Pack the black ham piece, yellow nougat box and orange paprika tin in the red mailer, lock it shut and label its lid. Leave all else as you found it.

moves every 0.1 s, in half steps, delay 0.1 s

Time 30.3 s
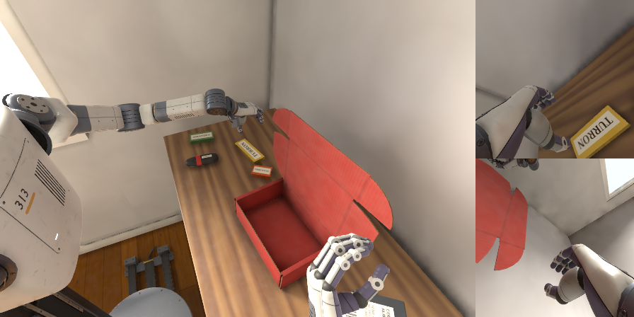C543 R547597294585468543447451569033t515523624i521570625m504571626r488571622l473573609e452636213 L506655458509597524413519455079t515500625i521406626m504406625r488405622l473405607e398624437

R502500500504498514500 L491520475468488506500
L493512479474490505500
R500500500 L496510484482494504500
L499504492
hold
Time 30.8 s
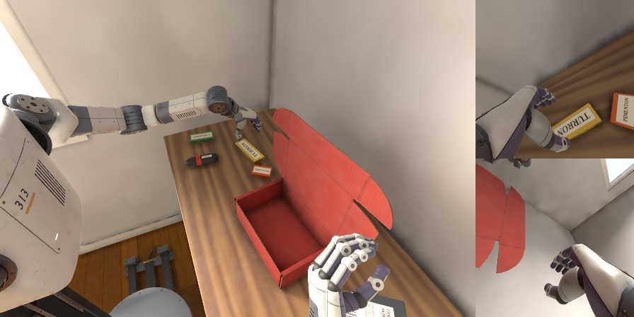C543 R548597294586474543450445567033t515523624i521570625m504571626r488571622l473573609e452635212 L504659452503600503416504446079t515500625i521406626m504406625r488405622l473405607e400625435

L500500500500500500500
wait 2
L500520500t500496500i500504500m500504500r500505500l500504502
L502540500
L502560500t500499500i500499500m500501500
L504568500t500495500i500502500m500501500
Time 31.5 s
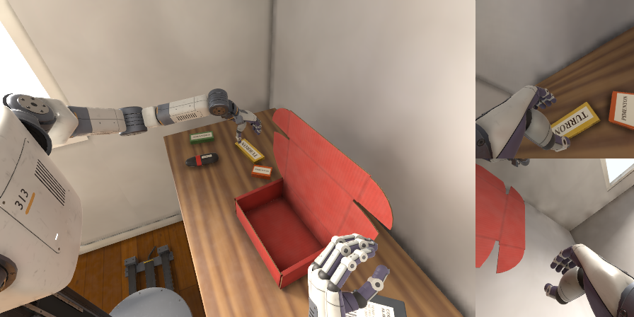C543 R548597294586474543450445567033t515523624i521570625m504571626r488571622l473573609e452635212 L504661451503600502416504445075t515498625i521408626m504408625r488408622l473406607e400626434

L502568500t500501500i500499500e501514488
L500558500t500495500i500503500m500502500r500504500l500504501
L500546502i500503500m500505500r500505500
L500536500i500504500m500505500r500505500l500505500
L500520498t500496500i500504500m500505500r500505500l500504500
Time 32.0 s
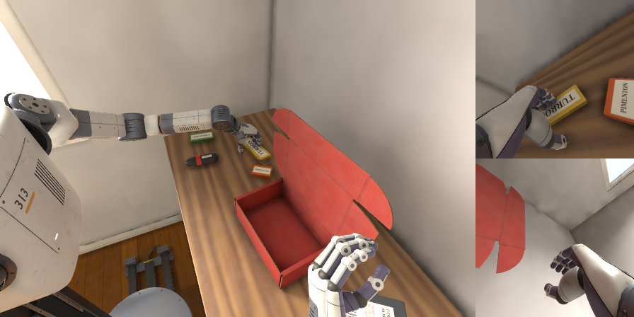C543 R548597294586474543450445567033t515523624i521570625m504571626r488571622l473573609e452635212 L505678452503600502416504446068t515494625i521411626m504411625r488413622l473412609e400630431

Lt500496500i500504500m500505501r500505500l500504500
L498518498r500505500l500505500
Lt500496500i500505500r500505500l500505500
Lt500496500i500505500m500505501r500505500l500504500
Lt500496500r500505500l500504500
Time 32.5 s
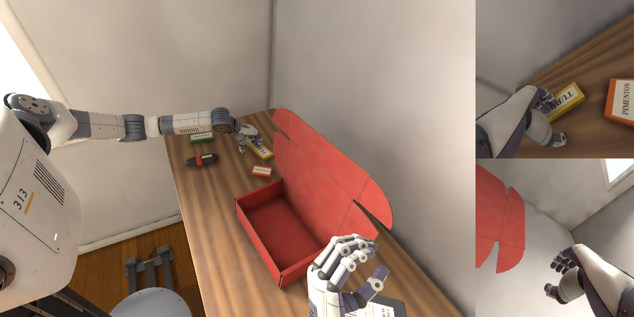C543 R548597294586474543450445567033t515523624i521570625m504571626r488571622l473573609e452635212 L506679452505600504416506446060t515489625i521414625m504414625r488420622l473419609e400631430

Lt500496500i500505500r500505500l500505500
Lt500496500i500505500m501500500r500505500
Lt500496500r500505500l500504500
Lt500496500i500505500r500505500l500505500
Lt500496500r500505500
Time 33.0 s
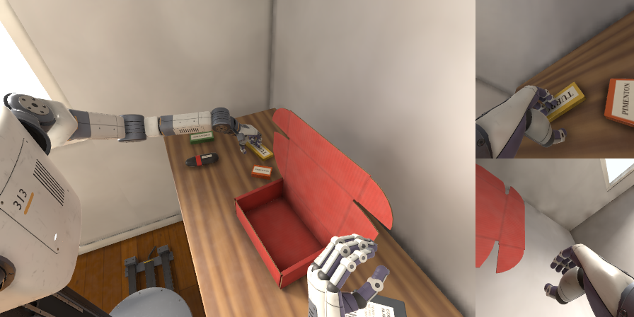C543 R548597294586474543450445567033t515523624i521570625m504571626r488571622l473573609e452635212 L506679452505600504416507446053t515483625i521416625m504414625r488428622l473425609e400631430

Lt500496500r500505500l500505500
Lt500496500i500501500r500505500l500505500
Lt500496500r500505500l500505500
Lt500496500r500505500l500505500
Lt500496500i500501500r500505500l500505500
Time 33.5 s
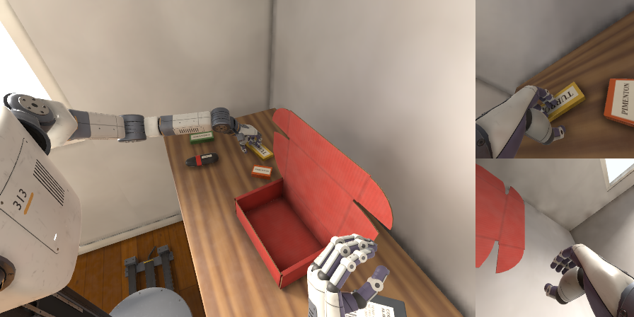C543 R548597294586474543450445567033t515523624i521570625m504571626r488571622l473573609e452635212 L506679452505600504416507445048t515477625i521415625m504413625r488436622l473433609e400631430

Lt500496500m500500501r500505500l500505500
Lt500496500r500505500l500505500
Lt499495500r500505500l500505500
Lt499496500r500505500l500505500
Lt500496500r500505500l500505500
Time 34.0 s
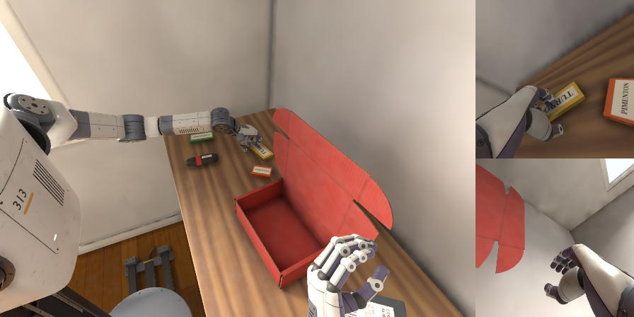C543 R547597294586474543450445567033t515523624i521570625m504571626r488571622l473573609e452635212 L506679452505600504416506446043t515471625i521415625m504413625r488443622l472441609e400631430

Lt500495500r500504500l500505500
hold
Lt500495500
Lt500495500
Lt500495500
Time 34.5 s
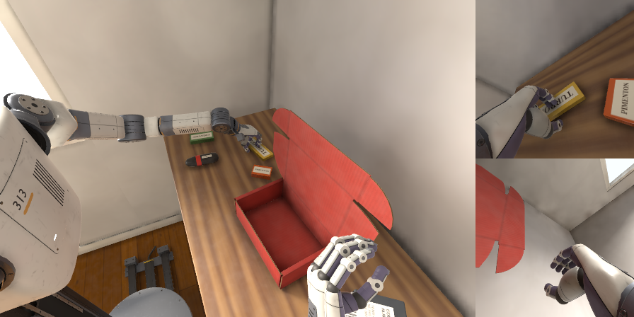C543 R547597294586474543450445567033t515523624i521570625m504571626r488571622l473573609e452635212 L506679452505600504416506446036t515465625i521415625m504413625r488449622l472447609e400631430

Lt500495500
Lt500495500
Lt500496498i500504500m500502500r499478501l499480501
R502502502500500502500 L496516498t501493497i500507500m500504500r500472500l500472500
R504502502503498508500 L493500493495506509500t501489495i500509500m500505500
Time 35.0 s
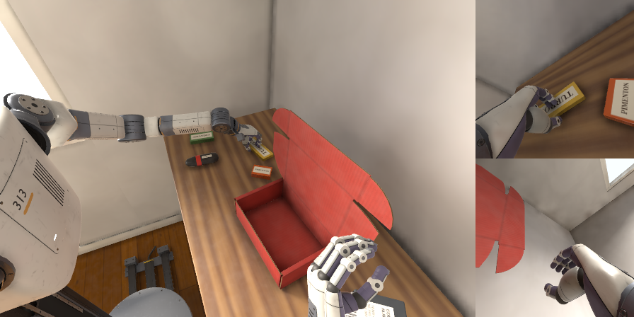C543 R547597294586474543450445567033t515523624i521570625m504571626r488571622l473573609e452635212 L506679452505600504416506446029t515458625i521415625m504413625r487445622l472444610e400631430

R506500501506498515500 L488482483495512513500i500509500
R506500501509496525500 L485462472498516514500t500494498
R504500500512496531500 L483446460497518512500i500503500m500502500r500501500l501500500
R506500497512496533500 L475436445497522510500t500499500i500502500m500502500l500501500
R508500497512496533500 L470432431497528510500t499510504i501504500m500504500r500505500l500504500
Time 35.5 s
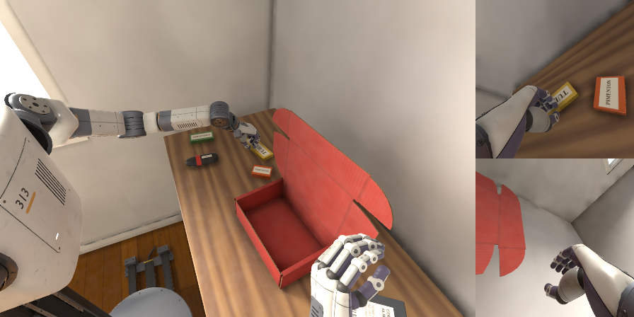C543 R549597294588484544457436563033t515523624i521570625m504571626r488571622l473573609e452634210 L503674447498600502412499453012t516447620i520424625m504418625r488421622l472419609e399628433

R508500499512496535500 L469432425499530510500i501504500m500504500r500505500
R508502501514496535500 L470432419497532508500i500504501m500504501r500505500l500504500
R508502501514496535500 L474432417497532506500i500504500m500504500r500506500l500504500
R508502501512496533500 L478430416498534504500i500505500m500504500r500505500l500504500
R510502501512496533500 L484430415498536502500t500501501i500506500m500505500r500506500l500505500
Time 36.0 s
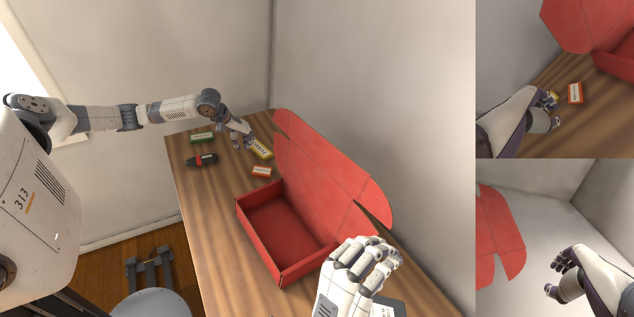C543 R551598294588508547480417552033t515523624i521570625m504571626r488571622l473573609e452631208 L495654426490600502403491480016t515457624i521429626m504423625r488428622l472425609e397623437

R510504501514496535500 L488432415498538502500t500502500m500504500r500506500l500505500
R512504501514496535500 L494436418496538500500t500501500i500505500m500504500r500506500l500505500
R512504503514496535500 L501442421496538500500i500506500m500505500r500506500l500505500
R512506503514496533500 L509450426498538498500i500506500r500506500l500505500
R510506503516496532500 L516456428498538496500t500501500i500506500m500505500r500506500l500506500
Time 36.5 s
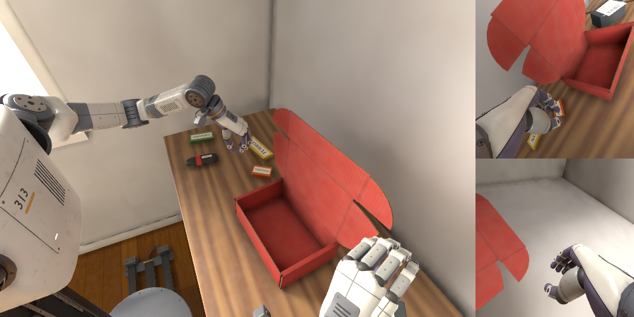C543 R554600295580529553506409541033t515523624i521570625m504571626r488571622l473573609e455627206 L492637405490599504401490513010t515458624i521437626m504430625r488437622l472432609e404620437

R512506501516498534500 L522466433498538496500i500506500m500505500r500506500l500506500
R512506503514498535500 L526474434498538498500i500506500m500505500r500506500l501506500
R513508505514496533500 L531484438498538496500i500506499m500505500r500506500l501506500
R515510504516496532500 L533494440496538497500t500501500i500505499m500505500r500505500l500506500
R514510502516498532500 L538506443496538497500m500505500l500506500
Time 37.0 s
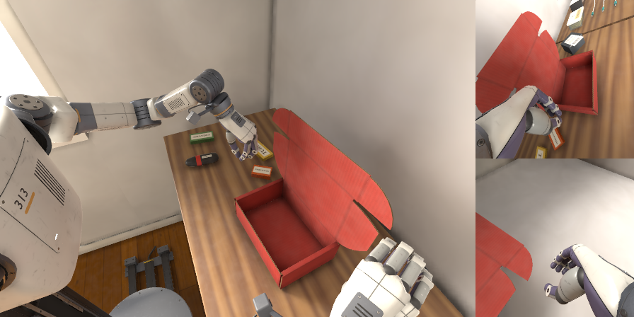C543 R556602296567543560533410529033t515523624i521570625m504571626r488571622l473573609e458623206 L498629387495600505412493547002t515459624i521446626m504437625r488446622l473441609e417618431

R515510504516498532500 L540516447496536497500m500505500
R515510504516498532500 L540534451496536497500t500501500i500502500m500505500
R515510504514498531500 L541546457496534497500m500505500
R510508503511498523500 L532544468496526497500m500505500
R508506501508498515500 L521534477498518496500i500501500m500503500
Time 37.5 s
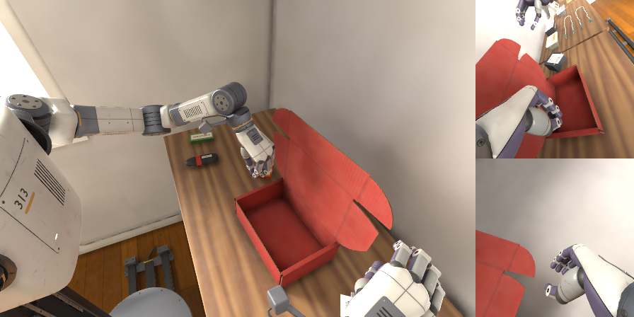C543 R559605297551552569558420517033t515523624i521570625m504571626r488571622l473573609e462619206 L508635373499600502432497573000t515461624i521449626m504445625r488449622l473447609e427619422

R502502502505500507500 L511518489498510498500t501494498i499503499m500500499
L503506496t501489497i499506498m500501499
R498500502500500500500 Lt502486495i499507497m500502498
Lt501495499i500504499m499500500
Lt501498500i500503499m500499501
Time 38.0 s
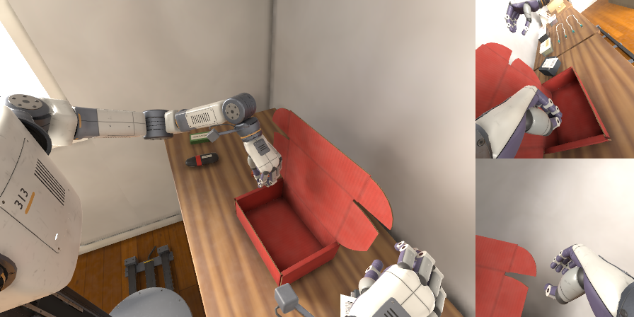C543 R560606298547552571563424514033t515523624i521570625m504571626r488571622l473573609e463619206 L512639370500600501439500579000t514458623i521449626m504448624r488449622l473447609e429620419

L498500502t501499500
R502502500503500506500 L492502521500492500500t501507501i500491502m500491502r499491501l498492502
R506506501505498511500 L483506542502484498500t500525502i502472504m500480502r499474502l497475502
R509508505508498517500 L476510565502474498500t502532501i501459500m500463500r499462500l499463498
R511508505511498521500 L473512578502468498500t500535499i500466499r501470499l501473498
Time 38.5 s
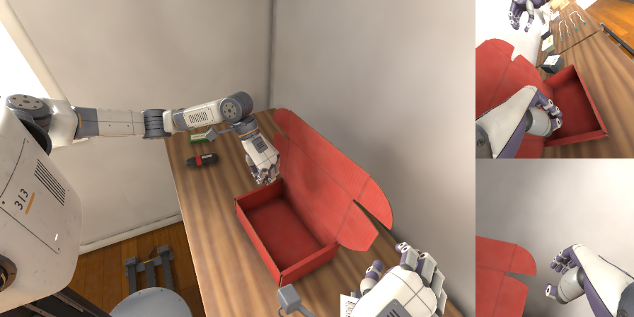C543 R561607298545553572566426513033t515523624i521570625m504571626r488571622l473573609e464617206 L510640374501600501434499575010t515466625i521443627m504439626r487440623l470438612e426621422

R513512507513498525500 L478514583502464500500l501484497
R515514504513498527500 L483514581502462500500i499490498m500491499r501491498l502491497
R515516504513498527500 L489516578502462498500r500494499
R515514504515500524500 L495516575500464498500
R515516506515498526500 L499516575500464498500
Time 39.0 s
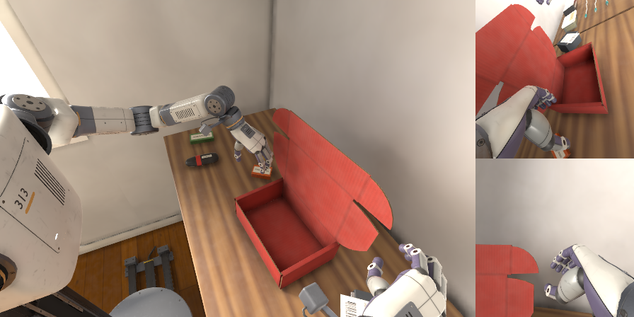C543 R563610299531553579580441507033t515523624i521570625m504571626r488571622l473573609e468613206 L505644395502600503414500551078t515500624i521407626m504407626r488407622l472406607e411623431

R515516508513498527500 L503514572500464498500
R517516506513498525500 L505516572502462498500
R515518508515498524500 L509516571502462498500
R515520508515498526500 L511518571500462498500
R515520510515498526500 L512518569500464498500e491498507
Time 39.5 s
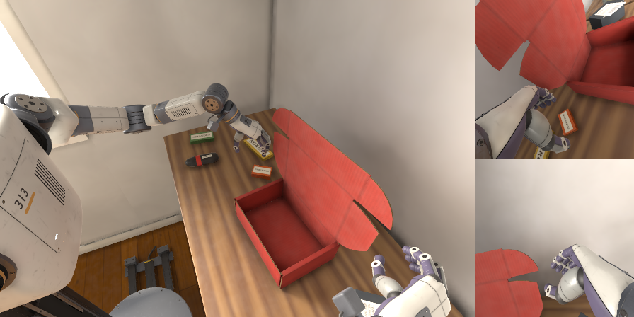C543 R567614302518547586592461502033t515523624i521570625m504571626r488571622l473573609e471612209 L506648414502600504402502519080t515501624i521406626m504406625r487406622l472405607e404624434

R517522508515498524500 L514518569500464498500
R517522510515498524500 L516516569500464498500
R517522510515498524500 L516518565498464498500
R517522510515498524500 L516518565498462498500
R517522508515498522500 L518520566500462498500
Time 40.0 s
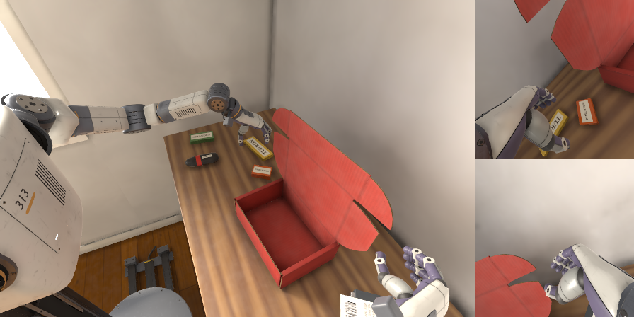C543 R571619305506538592599483500033t515523624i521570625m504571626r488571622l473573609e475617216 L509652432503600503401503486080t515501624i521406626m504406625r487406622l472405607e404624434

R515520508512498519500 L518520566500464498500
R513516507510498515500 L518520564498466498500
R509510507507500511500 L518518562498466498500
R504506503 L514514551500472500500
R500504502500500502500 L510510533500482500500
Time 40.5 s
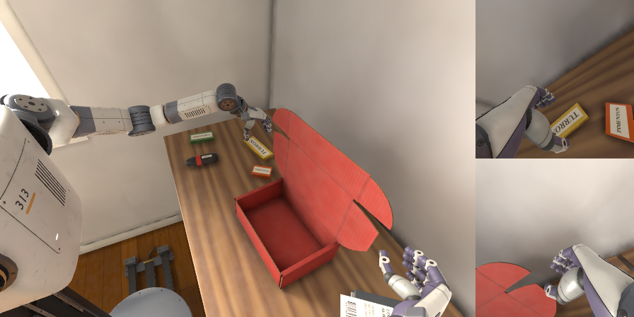C543 R574623307499528596600499501033t515523624i521570625m504571626r488571622l473573609e477620222 L514657450503600502411503454080t515501624i521406626m504406625r487406622l472405607e409624431

R500500498 L504506518500490500500
hold
L500500500
hold
hold
L500520502t500495501i500503500m500505500r500505500l500504501
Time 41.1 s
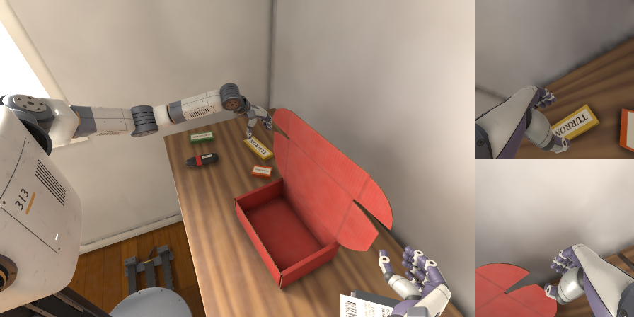C543 R574624307499528596600500501033t515523624i521570625m504571626r488571622l473573609e477620223 L515659454503600502416503446080t515501624i521406626m504406625r487406622l472405607e412624430

L500542502
L498562502t500496500i500503500r500504500
L498568504t500501500i500499500m500500499
L498568504t500497500i500501500m500501500
L500560502i500503500m500505500r500505500l499501500
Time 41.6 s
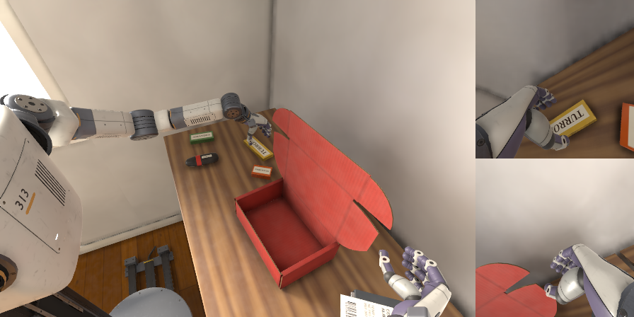C543 R574624307499528596600500501033t515523624i521570625m504571626r488571622l473573609e477620223 L515670455502600502416503446072t515496625i521409626m504411625r487410621l473412610e411627428

L500546500t500497500l499502500
L500534500t500497500i500503500m500505500r500505500l499501499
L502518500i500503500m500505500r500505500l499498499
Lt500497500i500503500m500505500r500505500l499497498
L500500500i500503500m500505500r500505500l499497498
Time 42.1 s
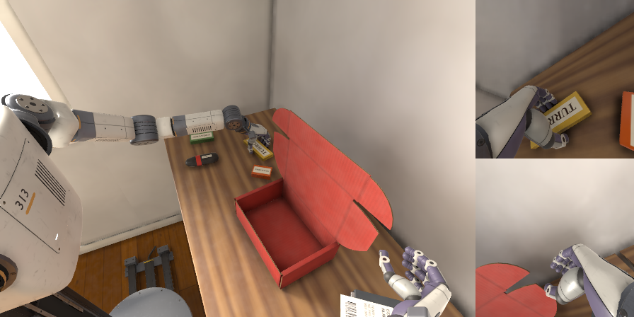C543 R574624307499528596600500501033t515523624i521570625m504571626r488571622l473573609e477620223 L515681455502600502416503447063t515493625i521412626m504417625r487416622l473417611e412630425

Lt500497500i500504500m500505500r500505500l499492498
Lt500497500m500500499r500505500
Lt500496500i500504500m500499500r500505500
Lt500501500i500504500r500501500
Li500504500
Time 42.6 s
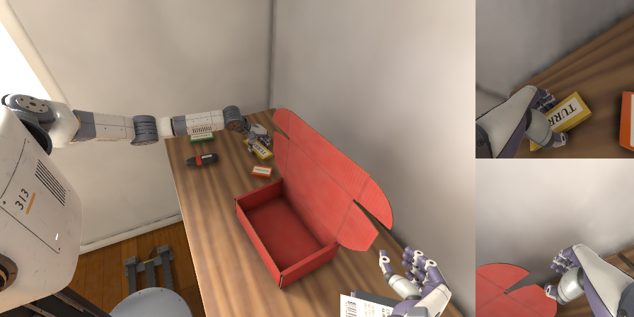C543 R574624307499528596600500501033t515523624i521570625m504571626r488571622l473573609e477620223 L515681455503600502416503447056t515490625i521417626m504420625r487423622l472410609e412630425

Li500505500r500499500
Li500505500
Li500506500
Lt500498500i500502500m500501500
L500498498500502500500t501492499i500503499m500502499r500501500
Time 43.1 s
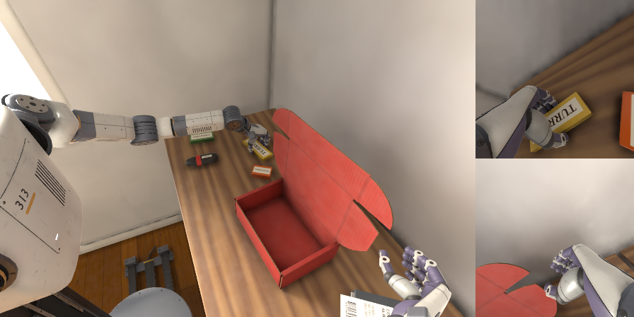C543 R574624307499528596600500501033t515523624i521570625m504571626r488571622l473573609e477620223 L515681455503600502416503447055t515492625i521423626m504420625r487422622l472409609e412630425

L497490494500510502500t501487499i500505499m500503499r500502500
L494480487499518506500t501486499i500506499m500503500
R500500500 L491464475499526510500t500487499i500510499m500504500
L485452461497532512500i500511498m500504500r500503499
L478442450497536512500
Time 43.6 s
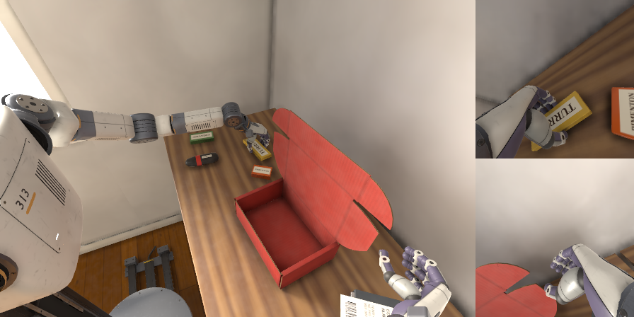C543 R574624307499528596600500501033t515523624i521570625m504571626r488571622l473573609e477620223 L514678452499600501410499457050t515488624i521423626m504422625r487423622l472409609e411628427

L475438441495536511500e483478526
L472432433495536511500t501487499
L469426429495538511500
L471424425493538509500
L473424425493536507500
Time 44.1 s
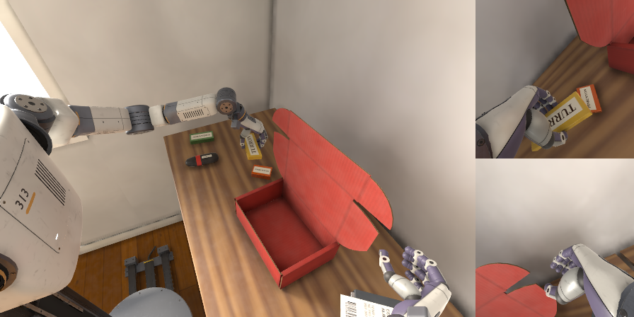C543 R574624307499528596600500501033t515523624i521570625m504571626r488571622l473573609e477620223 L507661437489599501401489489050t515489625i521425625m504424625r487424621l472409609e407623433

L475424422493536505500
L476422420493538505500
L480424420492538503500
L486428417490538501500
L494436418490538501500
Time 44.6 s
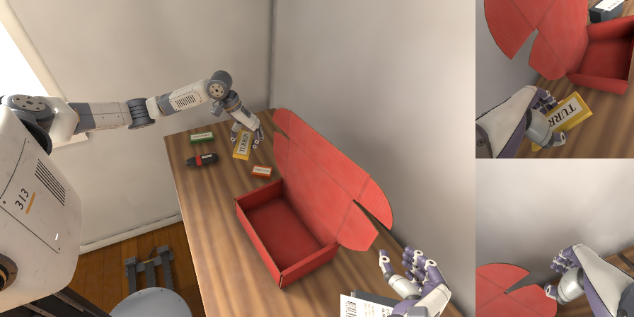C543 R574624307499528596600500501033t515523624i521570625m504571626r488571622l473573609e477620223 L500641416485599499404486523050t515489625i521425625m504424625r487424621l472409609e409619435

L500444417492538499500
L506456419494538497500
L512468418493536495500
L521482419493536495500
L525500422493536493500
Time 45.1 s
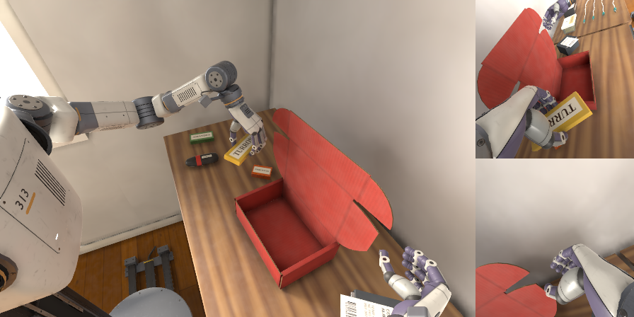C543 R574624307499528596600500501033t515523624i521570625m504571626r488571622l473573609e477620223 L501628395487599498417490555050t515489625i521425625m504424625r487424621l472409609e419616431

L531520426495536491500
L536542427497536490500
L538562433497534488500
L537576441497530488500
L533586454499524490500
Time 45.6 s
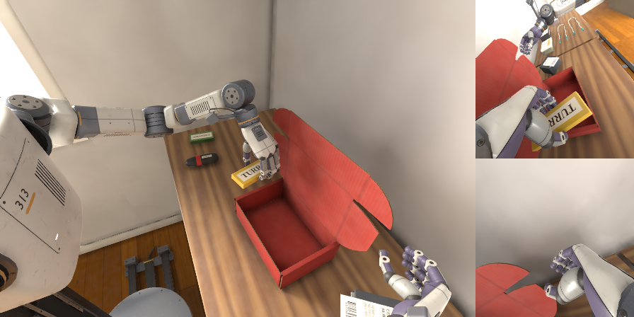C543 R574624307499528596600500501033t515523624i521570625m504571626r488571622l473573609e477620223 L509636375494600497439498579050t515489625i521425625m504424625r487424621l472409609e429620420

L528588464499520492500
L519570478499514492500
L512548484499510494500
L505522493
hold
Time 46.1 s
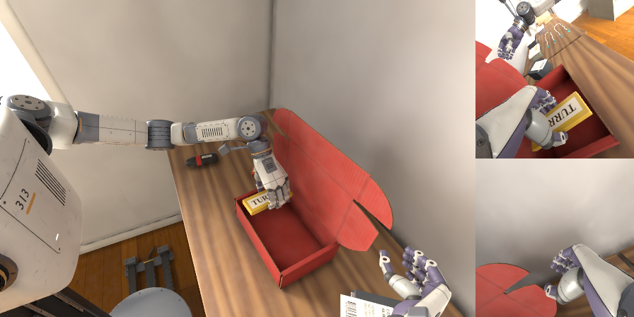C543 R574624307499528596600500501033t515523624i521570625m504571626r488571622l473573609e477620223 L516655366500600497453503588050t515489625i521425625m504424625r487424621l472409609e431626411

L500498500
Lt500486499i499509499m500503499r501501500
L500500500
L500510500
L502520498
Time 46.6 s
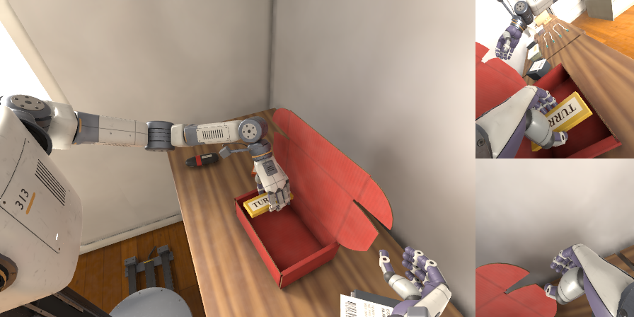C543 R574624307499528596600500501033t515523624i521570625m504571626r488571622l473573609e477620223 L516657366500600497454503589049t515489625i521424626m504424625r488424621l472409609e431626411

L502524498
L502524498
L502526498
L502526498500502498500
L502524498
